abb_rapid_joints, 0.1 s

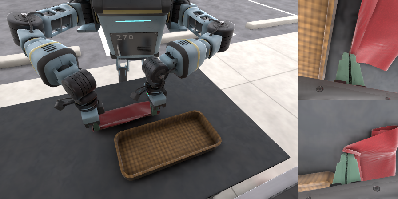R joints 128 25 -109 76 -80 75 122, 615 -165 57, 3 1 -100, -96 -28 -3, 1. L joints 122 19 -98 85 89 -82 -7, 556 65 55, 5 1 -100, -96 -27 -5, 2. Torso joints 352. Base. Camera 960 -2 552, -69 8 -72, 9 100 2
T_ROB_R: MoveAbsJ [128.3,25.4,-109.3,75.7,-80.5,74.5,122.0], vmax, fine, tool0;
T_ROB_R: g_MoveTo 1.1;
T_ROB_L: MoveAbsJ [122.0,18.6,-98.4,85.5,88.9,-81.7,-7.2], vmax, fine, tool0;
T_ROB_L: g_MoveTo 1.7;
Set_torso [351.8];
Set_base [0.0,0.0,0.0];

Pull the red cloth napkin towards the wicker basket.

T_ROB_R: MoveAbsJ [125.4,24.0,-110.4,73.4,-82.8,71.2,121.7], vmax, fine, tool0;
T_ROB_R: g_MoveTo 16.0;
T_ROB_L: MoveAbsJ [119.6,17.7,-100.3,82.8,86.7,-78.7,-8.4], vmax, fine, tool0;
T_ROB_L: g_MoveTo 15.7;
Set_torso [349.6];
Set_base [-0.2,0.0,0.0];
